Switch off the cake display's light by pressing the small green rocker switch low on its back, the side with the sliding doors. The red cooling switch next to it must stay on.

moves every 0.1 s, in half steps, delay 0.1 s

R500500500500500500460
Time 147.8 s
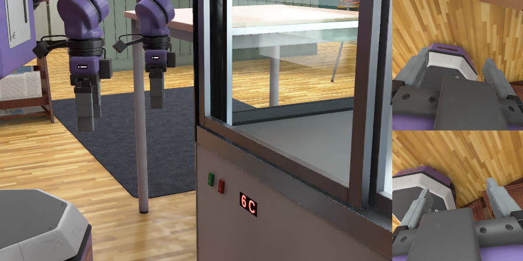C516 R450576528500600500504500400094e411455564 L476583604500600500504500400094e446499677

R507504504502498496460
R515510510502496492460
R533520519505494482460
R551532532506490470460
R565540540510488462485
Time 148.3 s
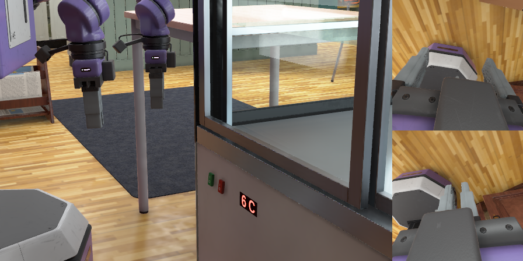C516 R454579530508600502507502400000e412455558 L476583604500600500504500400094e446499677

R574544544510486458500
R576546545511484456500
R576546545512484454500
R575544547512484454500
R576544545510486454500
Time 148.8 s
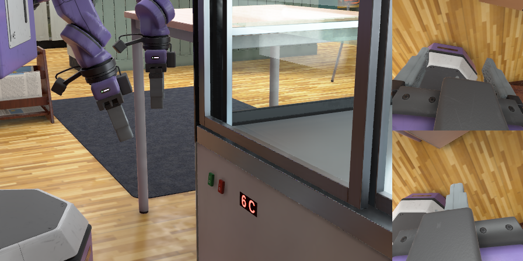C516 R470589540537592513520506402000e416461521 L476583604500600500504500400094e446499677

R578544546510486454500
R579544544511486452500
R578544541513486453500
R574544540513486453500
R563540530510488458500
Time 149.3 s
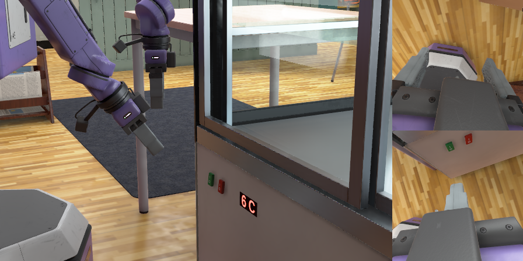C516 R483598549559577524531505405000e418492490 L476583604500600500504500400094e446499677

R548532520507492468500
R529520508505496478500
hold
hold
hold
